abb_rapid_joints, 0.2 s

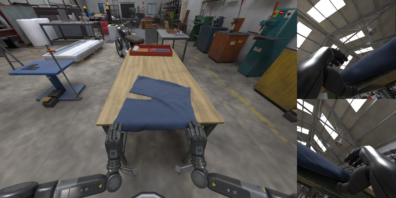R joints 29 52 -76 106 -97 -84 128, 466 -226 793, 100 2 -7, 7 0 100, 58, tips 15 10 124, 21 83 126, 4 83 125, -12 83 122, -28 86 110. L joints 37 41 -88 104 -94 -91 117, 459 149 782, 100 1 -7, -7 0 -100, 72, tips 15 -3 124, 21 -90 126, 4 -91 125, -12 -91 122, -28 -92 108. Torso joints 185. Base. Camera 162 -1 1275, 75 -1 -66, -1 -100 0
T_ROB_R: MoveAbsJ [29.1,52.2,-76.1,106.0,-97.3,-84.1,128.3], vmax, fine, tool0;
T_ROB_R: g_MoveTo 57.6;
T_ROB_R: Set_thumb [14.8,10.4,124.5];
T_ROB_R: Set_index [20.9,83.1,125.6];
T_ROB_R: Set_middle [4.1,82.8,125.3];
T_ROB_R: Set_ring [-12.5,83.4,121.8];
T_ROB_R: Set_little [-27.8,85.6,109.5];
T_ROB_L: MoveAbsJ [36.6,40.6,-88.0,103.5,-94.3,-91.3,116.9], vmax, fine, tool0;
T_ROB_L: g_MoveTo 72.1;
T_ROB_L: Set_thumb [14.6,-3.4,124.4];
T_ROB_L: Set_index [20.9,-90.5,125.7];
T_ROB_L: Set_middle [4.2,-90.5,125.0];
T_ROB_L: Set_ring [-12.3,-91.0,122.0];
T_ROB_L: Set_little [-27.8,-92.4,108.0];
Set_torso [185.1];
Set_base [0.0,0.0,0.0];

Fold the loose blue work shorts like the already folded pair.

T_ROB_R: MoveAbsJ [30.1,51.6,-75.5,104.8,-96.4,-83.0,128.8], vmax, fine, tool0;
T_ROB_R: g_MoveTo 57.5;
T_ROB_R: Set_thumb [14.9,10.4,124.4];
T_ROB_R: Set_index [20.9,83.0,125.7];
T_ROB_R: Set_middle [4.1,82.4,125.4];
T_ROB_R: Set_ring [-12.3,82.7,121.8];
T_ROB_R: Set_little [-27.7,85.6,109.5];
T_ROB_L: MoveAbsJ [37.4,40.2,-87.2,102.3,-93.3,-90.3,117.8], vmax, fine, tool0;
T_ROB_L: g_MoveTo 72.3;
T_ROB_L: Set_thumb [14.7,-3.4,124.4];
T_ROB_L: Set_index [20.8,-90.4,125.7];
T_ROB_L: Set_middle [4.3,-90.7,125.0];
T_ROB_L: Set_ring [-12.2,-91.1,122.0];
